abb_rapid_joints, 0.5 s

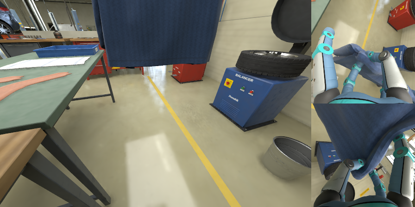R joints 120 52 -69 103 82 -92 77, 498 -105 423, 71 1 -70, 70 1 71, 3, tips 0 -1 121, 76 0 122, 0 15 122, -75 0 122. L joints 135 54 -91 103 -88 77 78, 498 102 420, 70 0 -71, 71 0 70, 3, tips 0 14 123, 75 0 122, 0 -3 120, -83 0 119. Torso joints 403. Base. Head 0 34. Camera 167 0 192, 82 0 -57, 0 -100 0
T_ROB_R: MoveAbsJ [119.8,52.0,-69.1,102.7,81.9,-91.9,76.6], vmax, fine, tool0;
T_ROB_R: g_MoveTo 2.8;
T_ROB_R: Set_thumb [0.0,-1.2,121.4];
T_ROB_R: Set_index [75.9,0.0,121.8];
T_ROB_R: Set_middle [0.0,14.9,122.3];
T_ROB_R: Set_ring [-75.3,0.0,121.8];
T_ROB_L: MoveAbsJ [135.5,54.1,-90.8,102.6,-87.8,77.3,78.0], vmax, fine, tool0;
T_ROB_L: g_MoveTo 3.4;
T_ROB_L: Set_thumb [0.0,13.9,122.8];
T_ROB_L: Set_index [74.8,0.0,122.3];
T_ROB_L: Set_middle [0.0,-3.0,120.0];
T_ROB_L: Set_ring [-83.2,0.0,118.7];
Set_torso [403.0];
Set_base [0.0,0.0,0.0];
Set_head [0.0,34.4];

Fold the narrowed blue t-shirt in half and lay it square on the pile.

T_ROB_R: MoveAbsJ [119.8,52.0,-69.1,102.6,81.8,-91.8,76.6], vmax, fine, tool0;
T_ROB_R: g_MoveTo 0.0;
T_ROB_R: Set_thumb [0.0,19.2,105.1];
T_ROB_R: Set_index [75.6,0.0,121.2];
T_ROB_R: Set_middle [0.0,-17.3,99.1];
T_ROB_R: Set_ring [-74.9,0.0,122.4];
T_ROB_L: MoveAbsJ [135.5,54.0,-90.9,102.6,-87.8,77.6,78.4], vmax, fine, tool0;
T_ROB_L: g_MoveTo 0.0;
T_ROB_L: Set_thumb [0.0,-9.2,107.3];
T_ROB_L: Set_middle [0.0,24.1,96.6];
T_ROB_L: Set_ring [-85.1,0.0,117.3];
Set_base [-0.8,-6.5,7.7];
